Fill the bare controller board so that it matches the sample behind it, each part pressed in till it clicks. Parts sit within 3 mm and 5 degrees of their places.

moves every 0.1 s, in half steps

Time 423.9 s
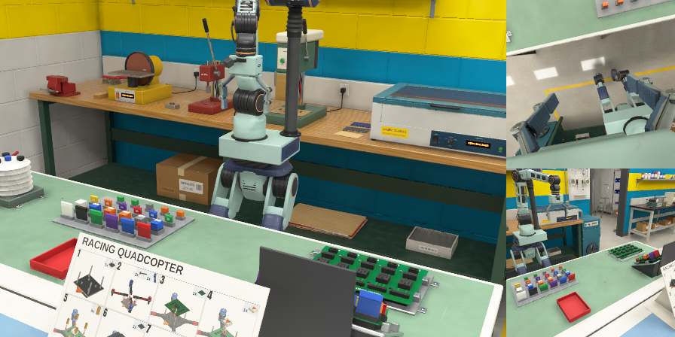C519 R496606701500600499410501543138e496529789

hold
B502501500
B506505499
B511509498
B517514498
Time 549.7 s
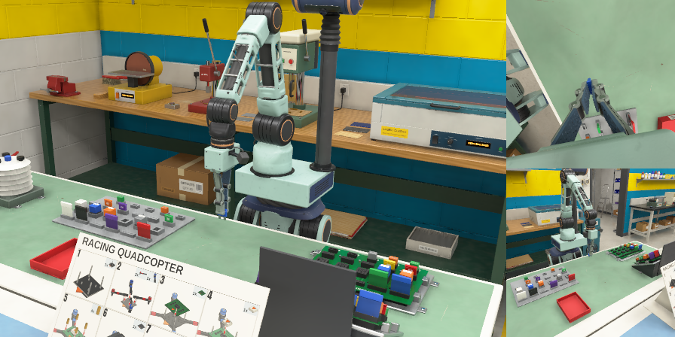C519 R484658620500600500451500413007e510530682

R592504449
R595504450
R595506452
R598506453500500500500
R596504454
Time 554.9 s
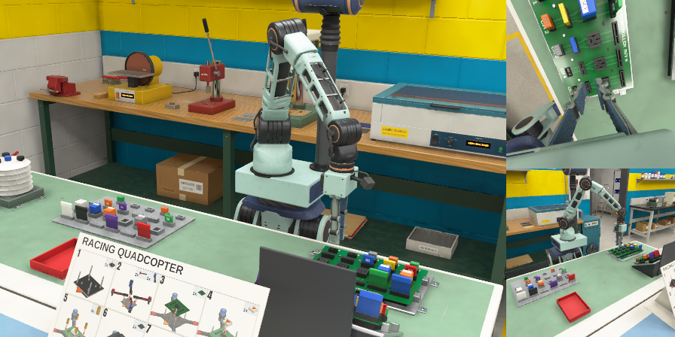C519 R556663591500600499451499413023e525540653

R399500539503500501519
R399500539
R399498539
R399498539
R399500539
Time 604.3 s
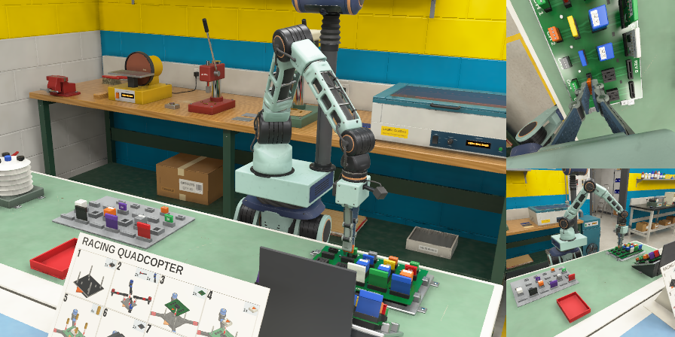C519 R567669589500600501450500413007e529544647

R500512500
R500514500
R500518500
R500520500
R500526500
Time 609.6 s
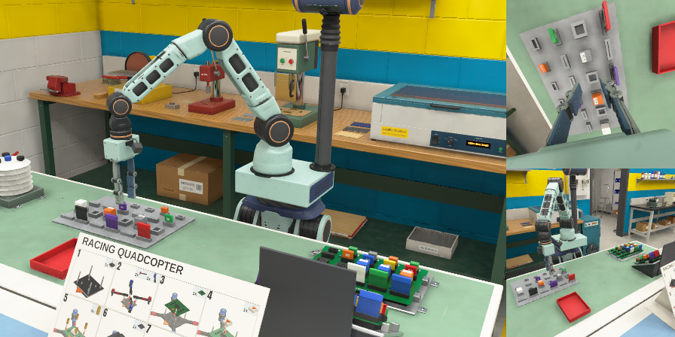C519 R403662655501600500451501413042e471544681

R404500551
R405500550
R405500550
R405502550
R413506547499502503500
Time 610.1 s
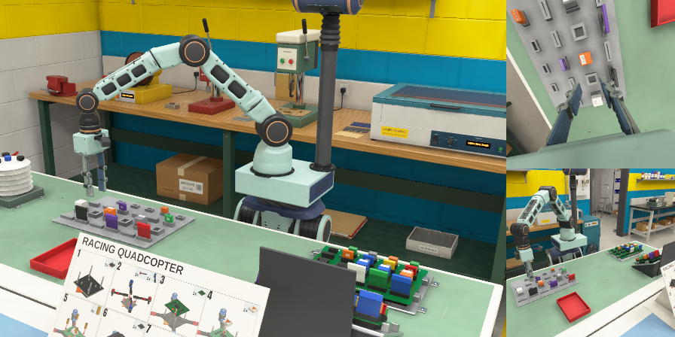C519 R376662669501600501452501413042e455557685

R420514543
R441520530
R468526516
R489520506
R498510501
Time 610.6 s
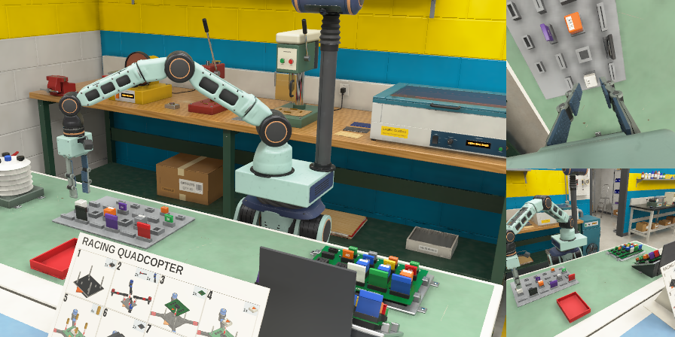C519 R363667677500600500451500413042e445568688

R500502500
hold
hold
R500516500
R500532500
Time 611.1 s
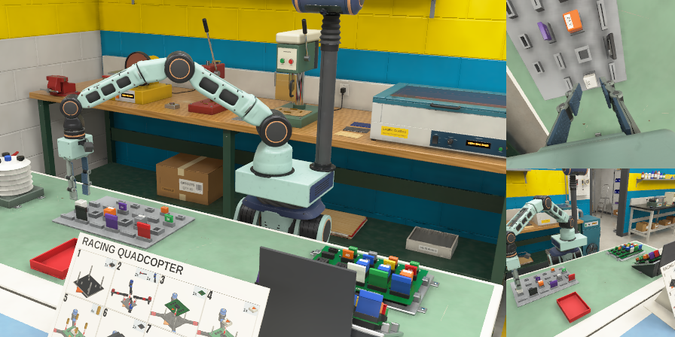C519 R363669677500600500451500413042e445568688

R500538500e491516493
R500534500e493514492
R499526498
R500516500
R500508500
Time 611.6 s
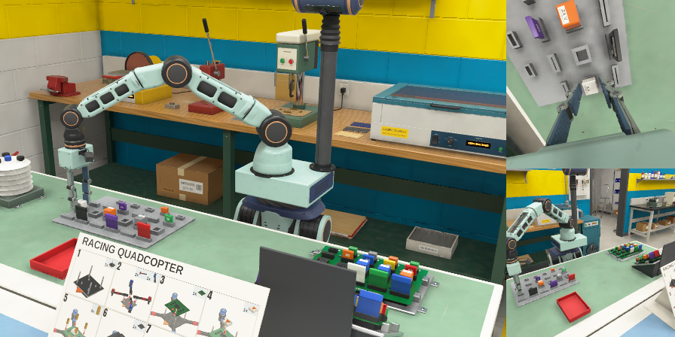C519 R363676677500600500451500413042e443572687

hold
hold
R500500500500500500460
R500500500500500500460
R500500500500500500460
R500500500500500500463
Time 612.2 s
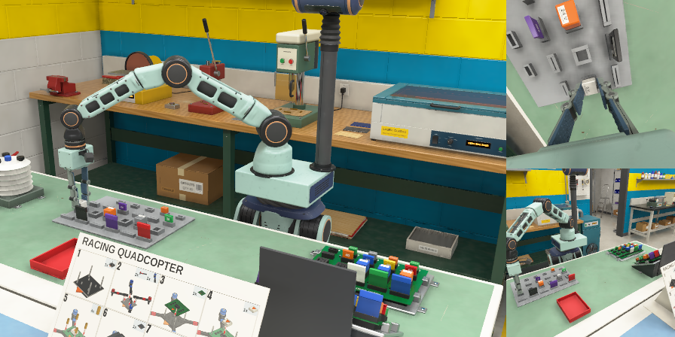C519 R363677677500600500451500413028e443572687

hold
hold
hold
hold
R500478500
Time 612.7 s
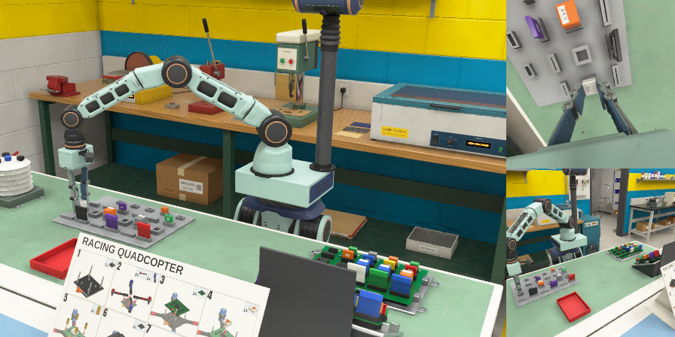C519 R363676677500600500451500413027e443572687

R502454499
R513430495
R527422488
R556438473
R583464459
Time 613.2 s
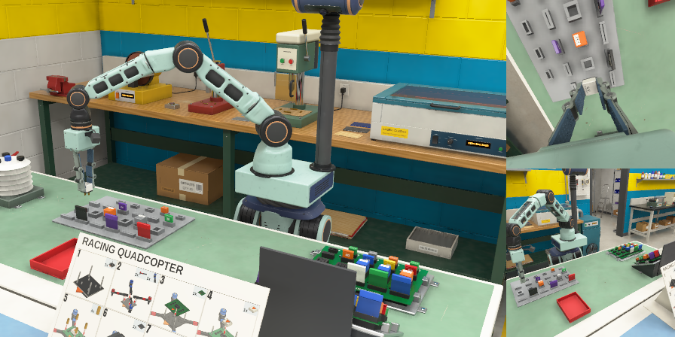C519 R372660672499600500451499413027e452560687

R595484452
R599496450
R602502452
R600502452
R599502450
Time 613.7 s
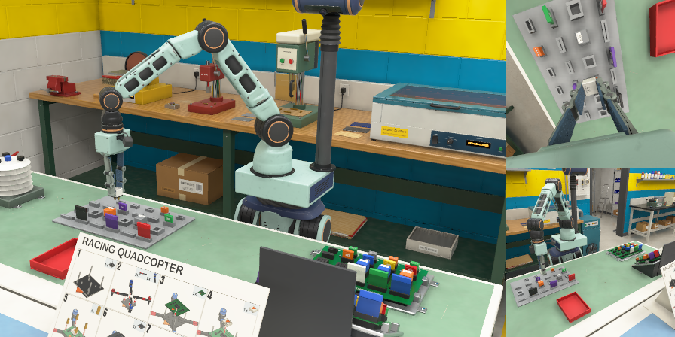C519 R399659659499600500451499413027e470544683

R599502450
R600502452501498497500
R600502452
R599502450
R597502451
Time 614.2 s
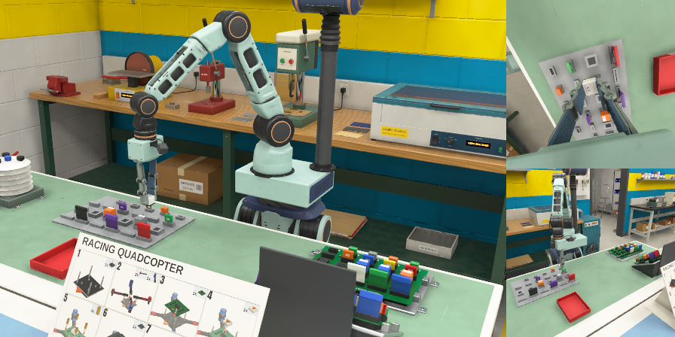C519 R427659645499600500451500413027e485536681

R600502452
R600502452
R600502452
R600502452
R598502453
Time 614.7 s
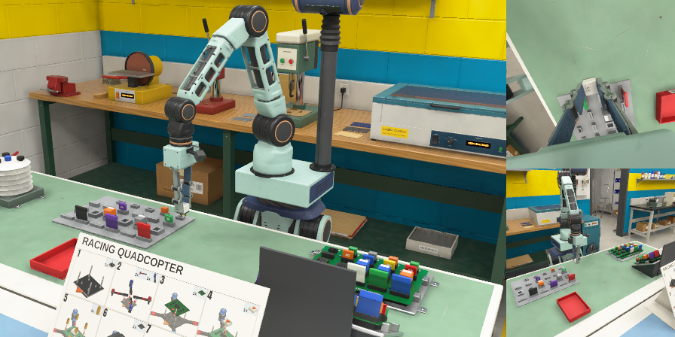C519 R454660632500600500451500413027e498532681

R599502450500500500500
R599502450
R600502452
R600502452
R600504452
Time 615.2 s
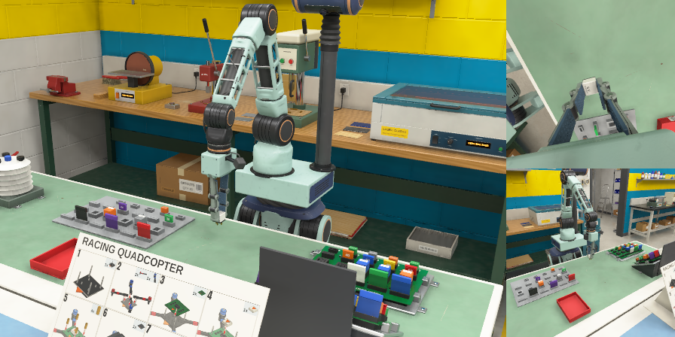C519 R482661619499600501451500413027e506531679

R599504450
R601502450
R599502450
R597502451
R600502452
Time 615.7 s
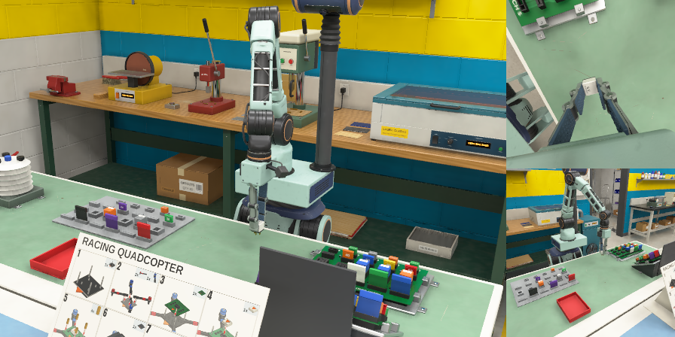C519 R509661605499600501451500413027e510533671

R599502450
R599502450
R600502452
R600502452
R599504450
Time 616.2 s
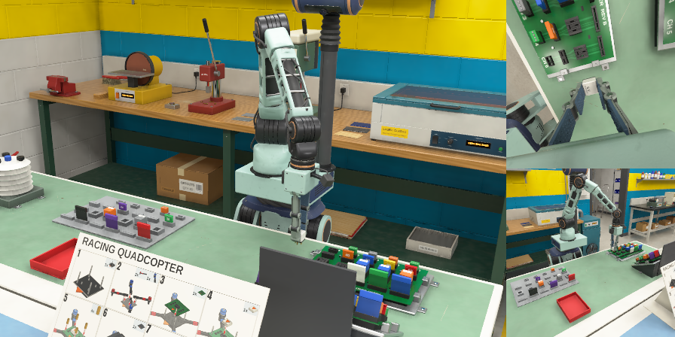C519 R537662592500600501451501413027e515537658

R599504450e540524451
R596506454e542526452
R588512457e536530454
R576520463e531532457
R549524476497500499500
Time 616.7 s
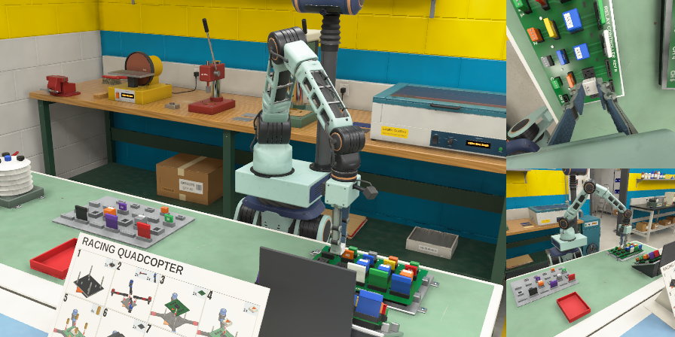C519 R561666580500600501451501413027e525546644

R522524490
R504516499
R500506500
hold
hold
R500502500
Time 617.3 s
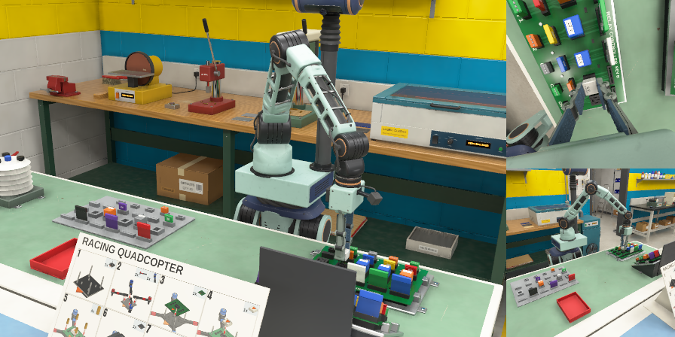C519 R562669579500600500451500413027e527548642

R500508500
R500512500
R500514500
R500516500
R500520500
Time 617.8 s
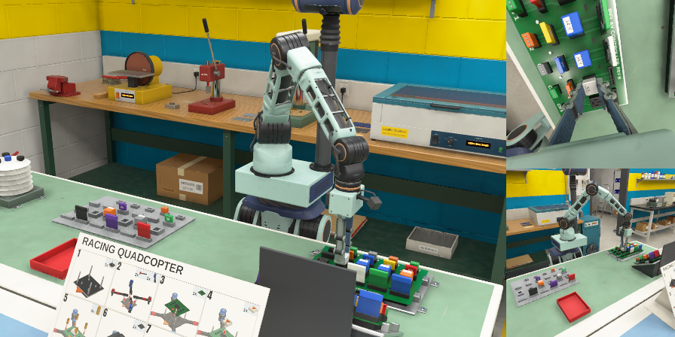C519 R562672579500600500451500413027e527549640

R500524500
R500528500
R500526500
R499518498
R499510498
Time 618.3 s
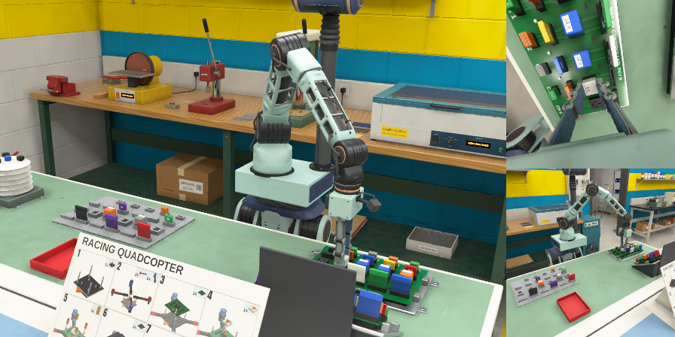C519 R562673579500600500451500413027e527550640

R500500500
R500498500
hold
hold
R499498498500500500515
hold
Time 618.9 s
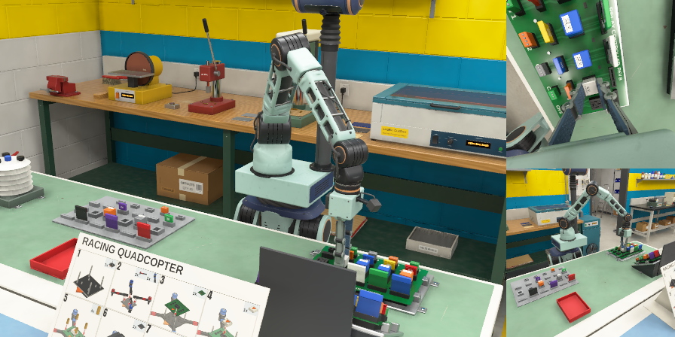C519 R562673579500600500451500413030e527549640

R500498500
hold
R500490500
R500472500
R485458506
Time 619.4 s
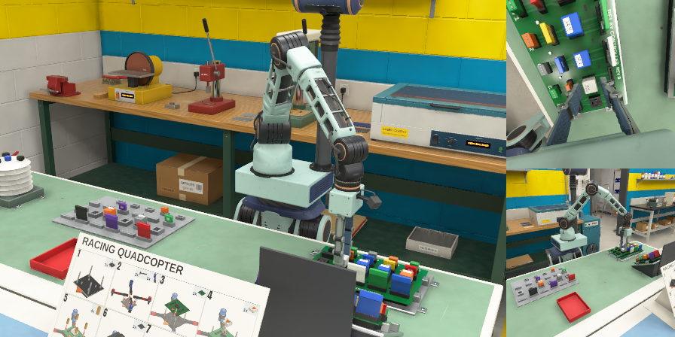C519 R562670579500600500451500413042e527548641

R461454515
R434464522
R413480530
R399492533
R397496534
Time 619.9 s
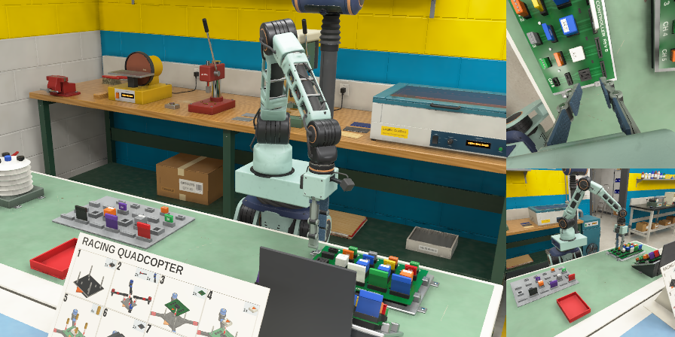C519 R543662586500600499451499413042e518540653

R399498533503500501480
R400498535
R400498535
R399498533
R401498532
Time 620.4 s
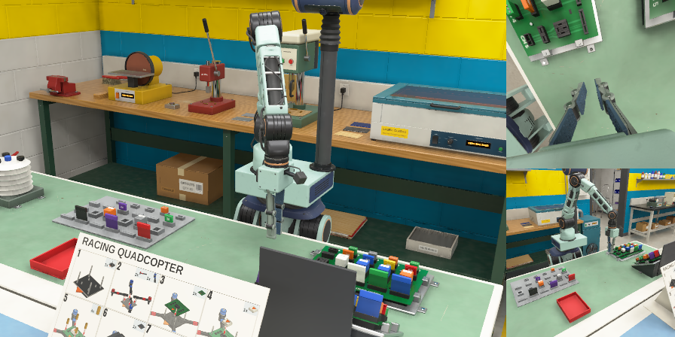C519 R515661595500600500451500413022e510536663

R400498535
R399498533
R399500533
R401498532
R400498535
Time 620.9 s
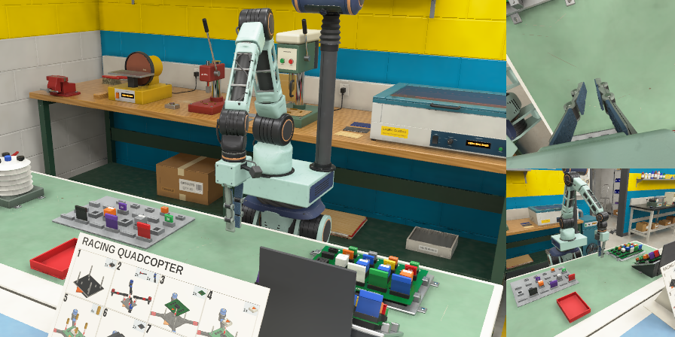C519 R487661604500600500451500413022e503534669

R400498535
R397498534
R399498533
R401498532500500500500
R399498533
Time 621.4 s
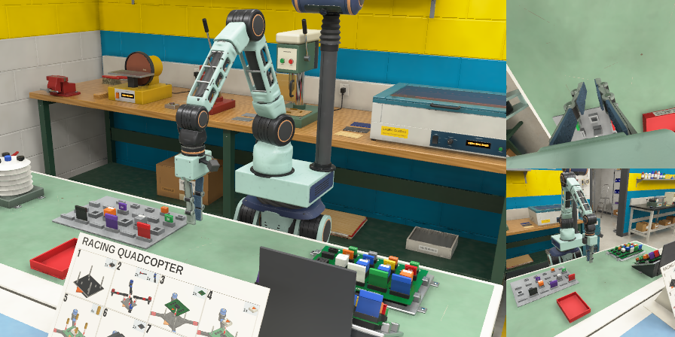C519 R460660614500600500451500413022e495535672

R400498535
R400500535
R401502532
R405506531
R417512529
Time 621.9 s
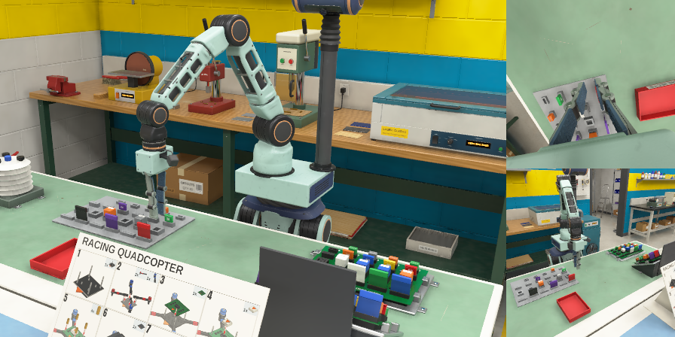C519 R432661623501600500451500413022e483539673

R439520520
R467524510
R488520502
hold
hold
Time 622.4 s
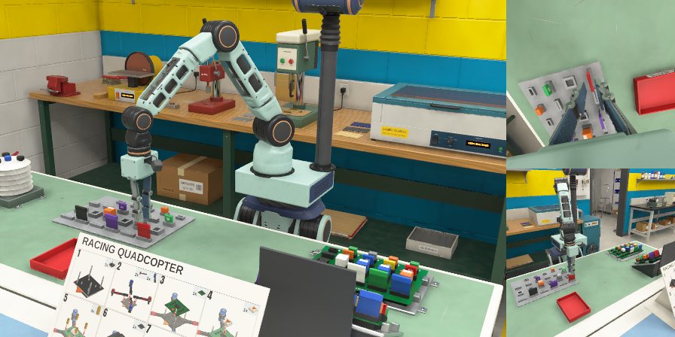C519 R424665626500600500451500413022e477543672

hold
R501516502
R501530502
R500530500
R500522500
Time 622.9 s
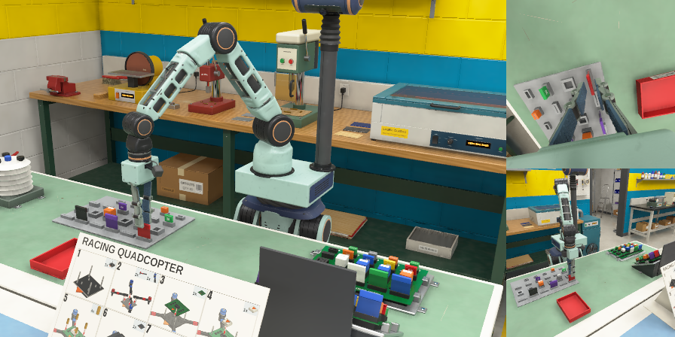C519 R424670626500600500451500413022e475544670

hold
R500504500
hold
R500500500500500500478
hold
hold
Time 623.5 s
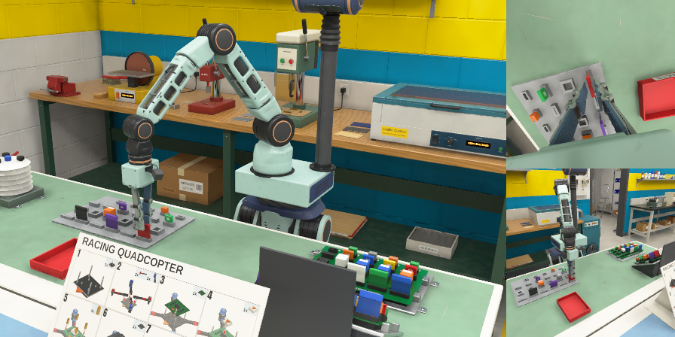C519 R424672626500600500451500413014e475545670

hold
hold
hold
hold
hold
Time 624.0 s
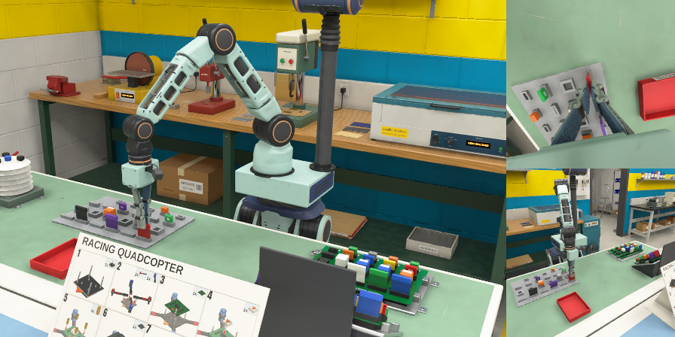C519 R424672626500600500451500413006e475545670

R500480500
R504458499
R521444492
R542442482
R568458471
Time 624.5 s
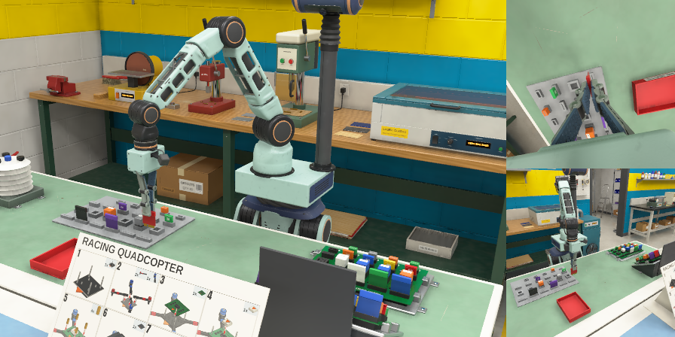C519 R430659623499600500451499413006e482540673

R588478461
R595494458
R597498458
R597500458
R597500458
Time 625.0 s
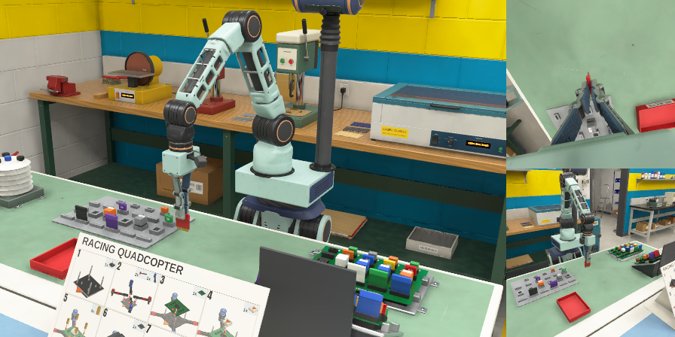C519 R457658612499600500451500413006e493536672

R597502458
R597502458
R595500458
R595500458
R599500457
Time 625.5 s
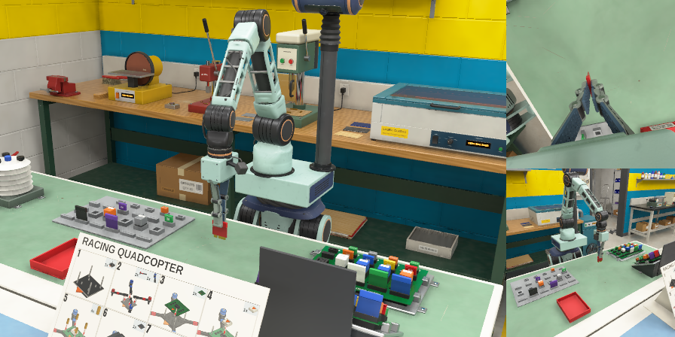C519 R483658600500600500451500413006e501535668

R597502458
R595502458500502500500
R595500458
R599500457
R597500456
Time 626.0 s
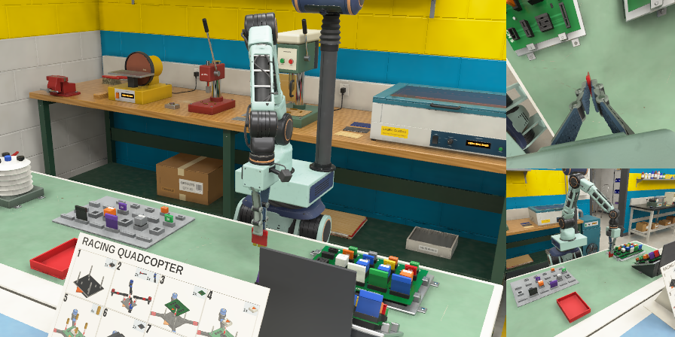C519 R511658588499600501450500413006e507537660

R595500458
R597500458
R599502457
R595502458
R595502458
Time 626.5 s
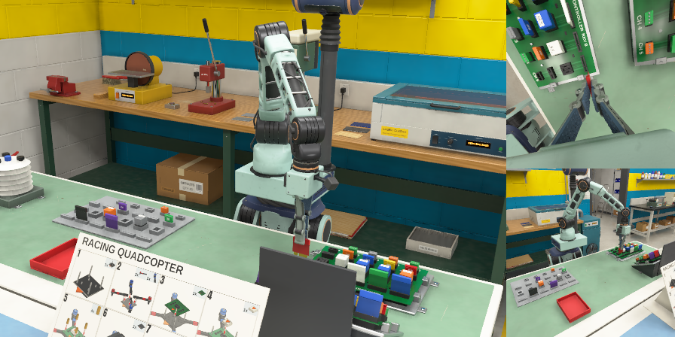C519 R537658576499600501451500413006e515542649

R595506458497500499500
R584512462
R570518470
R544524481
R520524490
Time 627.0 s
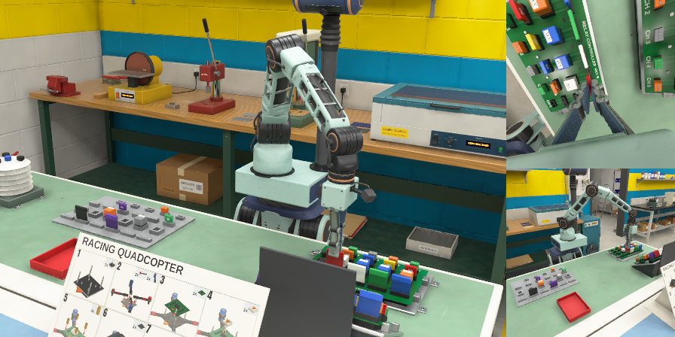C519 R556663568499600500451500413006e524550639

R505514496
hold
hold
hold
R499504503
R497510503
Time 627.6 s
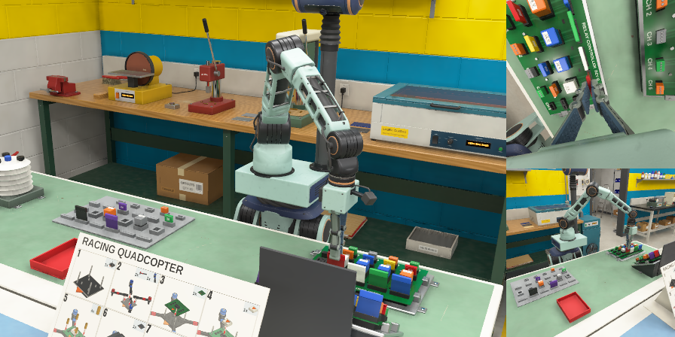C519 R556665568500600500451500413006e524551638

R499514503
R500514500
R500516500
R500520500
R500526500
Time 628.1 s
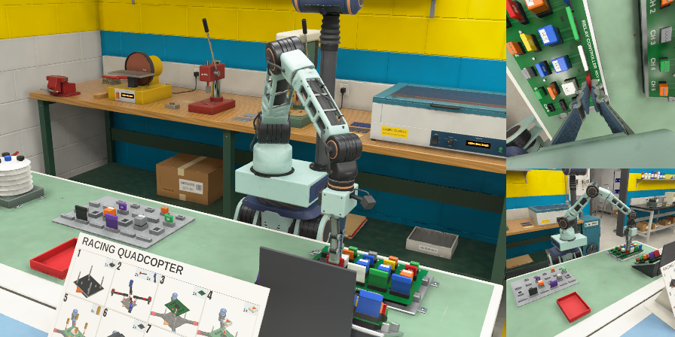C519 R556667568500600499451499413006e524552637

R500532500
hold
hold
R500510500
R500500500
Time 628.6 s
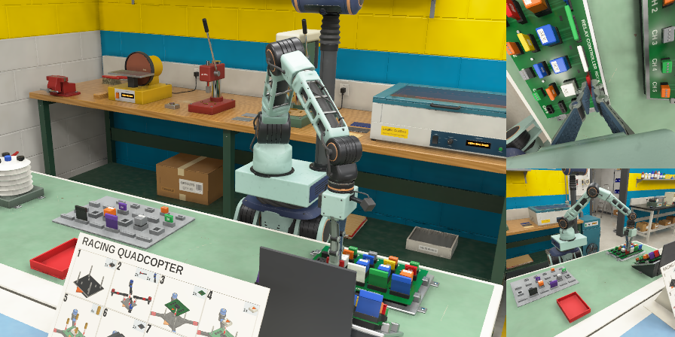C519 R556668568500600499451499413006e524552636

R501498502
hold
hold
R500498500502500499516
hold
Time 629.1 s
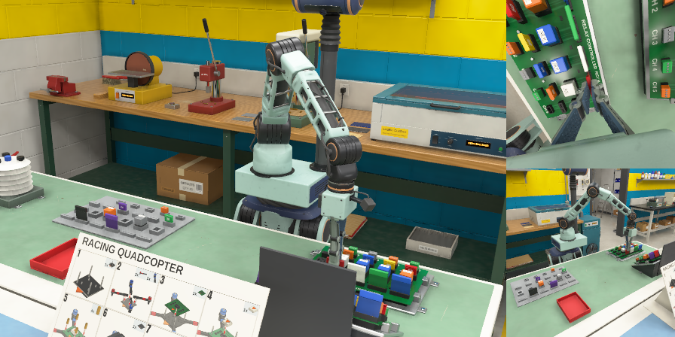C519 R556668568500600500451500413008e524552636

hold
hold
R498490501
R496470501
R480458510
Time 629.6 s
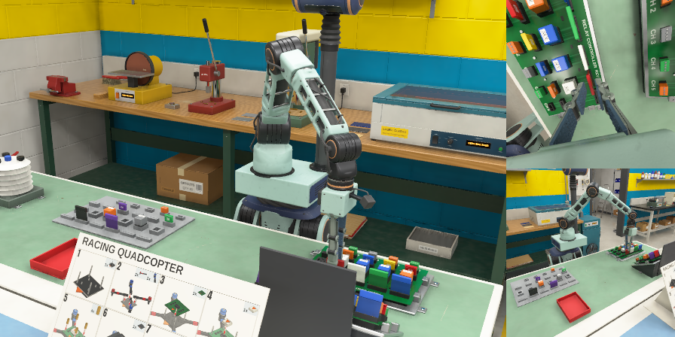C519 R555665569500600500451500413022e523551638

R450462521
R423474533
R409488542
R403498549
R402500551501500502500
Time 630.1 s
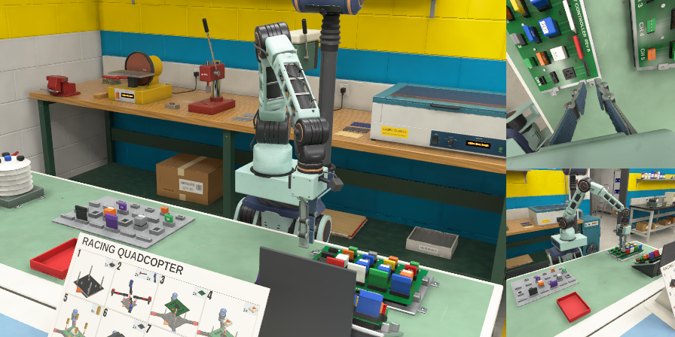C519 R535659578501600500451500413022e514542650

R404500553501500502506
R409502553
R408502557
R407502560
R410502561
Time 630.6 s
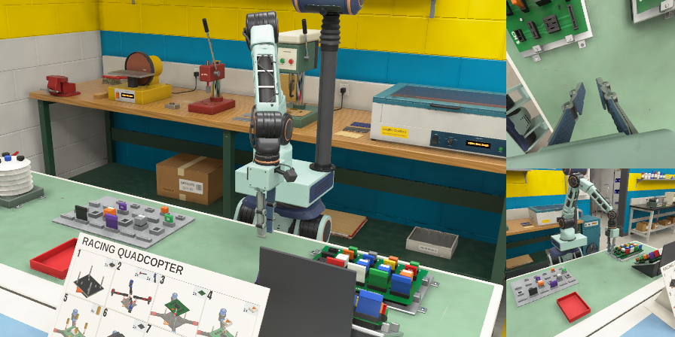C519 R509660594500600499451499413028e508536663

R412502562
R415500565
R414500568
R415502570
R418502571
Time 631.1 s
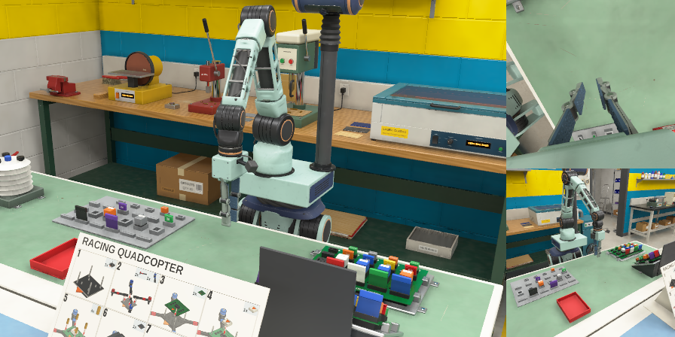C519 R485660612500600499451499413028e505532675

R419502575502500499500
R422502576
R423502575
R426502577
R425500579
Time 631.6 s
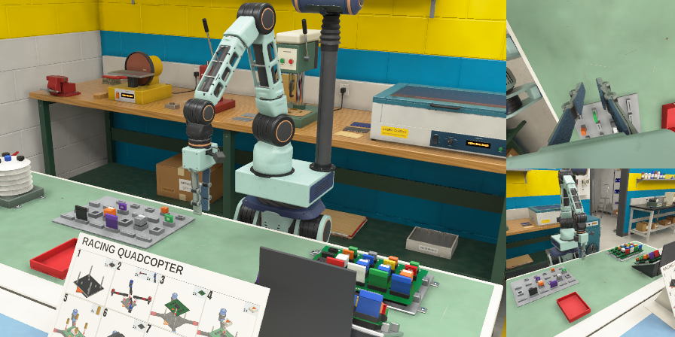C519 R464660633501600499451500413028e504530683

R426500581
R430502581
R431502585
R433502584
R434504586
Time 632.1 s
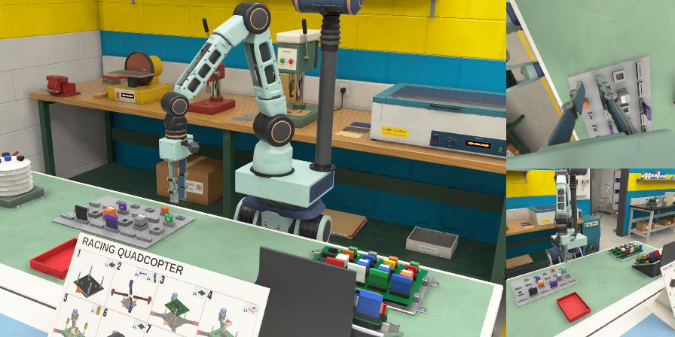C519 R444661656500600499451500413028e500531688

R440510580
R448516573
R463522554
R479526529
R491520510
